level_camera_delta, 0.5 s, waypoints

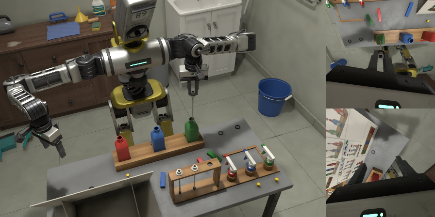R -469 822 709, 1 100 0, -84 1 54, 84. L 78 754 936, 0 100 -1, -100 0 -1, 16. Base. Camera 1101, -4 67 74, 100 6 0

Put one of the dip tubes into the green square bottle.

R500500500500500500500 L496504515501506500498 B500500500
